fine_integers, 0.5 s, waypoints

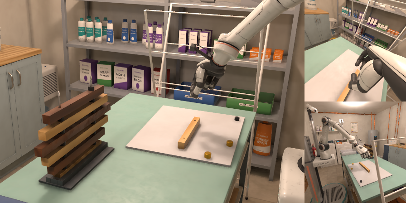R 561 -369 166, 35 10 -93, 27 -96 0, 18, tips 24 39 155, 24 94 157, 9 62 105, -14 57 93, -30 55 85. Base. Camera 221 1047 664, 32 -88 -34, -94 -35 2
56112,-36890,16637,-30090,-4143,-5590,1803,2414,3866,15505,2445,9445,15663,908,6153,10493,-1380,5719,9350,-3038,5527,8453,0,0,0

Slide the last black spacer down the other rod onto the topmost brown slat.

44580,-48705,8168,-31090,4444,-5553,1854,2416,3858,15507,2443,9351,15655,907,6150,10500,-1387,5739,9328,-2974,5511,8406,1,5,0
